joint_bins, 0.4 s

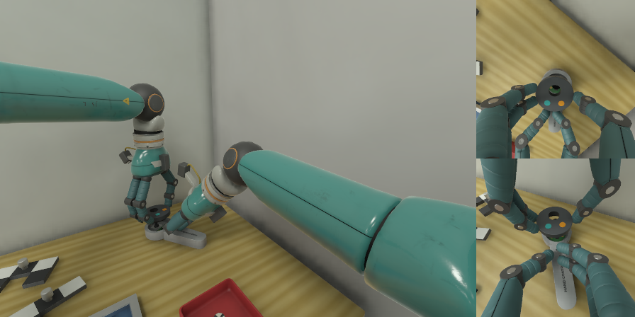R joints 60 -4 -26 47 48 -54 52, 573 176 824, 27 66 -70, 93 -37 1, 3, tips 0 -11 145, 12 9 146, -12 10 146. L joints 74 35 -59 50 -106 86 9, 596 226 846, 0 1 -100, 95 -31 0, 53, tips 0 35 146, 12 -35 147, -12 -34 147. Torso joints 487. Base. Camera 200 7 1091, 95 8 -29, 8 -100 0

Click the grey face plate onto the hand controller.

128 128 128 128 128 128 128 18 128 128 128 128 128 128 128 128 128 127 123 129 115 130 122 119 72 128 111 122 128 142 125 128 142 125 128 128 128 128
